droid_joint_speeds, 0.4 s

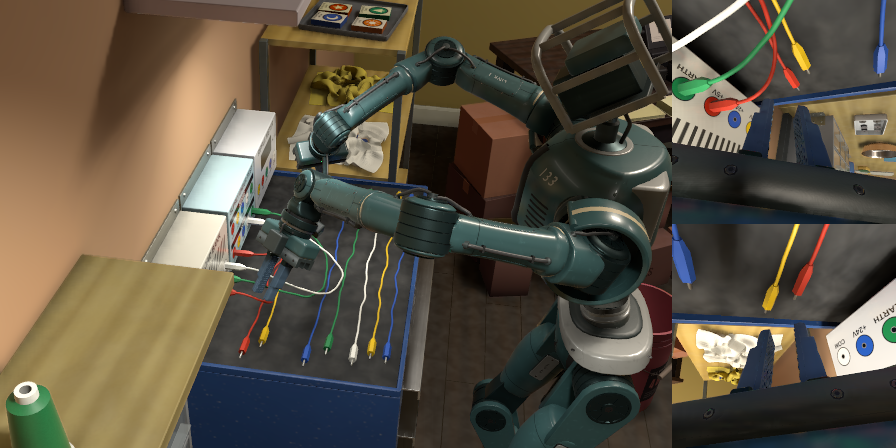R joints 107 24 -120 77 77 -85 115, 602 -251 78, 28 -52 -81, 88 48 0, 22. L joints 111 22 -122 80 -100 81 -71, 606 218 100, 36 45 -82, -79 62 -1, 22. Torso joints 442. Base. Camera 319 1377 1082, 11 -81 -57, -99 -15 3

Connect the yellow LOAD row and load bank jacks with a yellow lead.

[-0.17, -0.04, -0.02, -0.23, 0.02, -0.06, 0.21, 0.80, -0.14, -0.11, -0.03, -0.24, 0.07, 0.13, 0.29, 0.80, 0.001, 0.000, 0.000, 0.000]
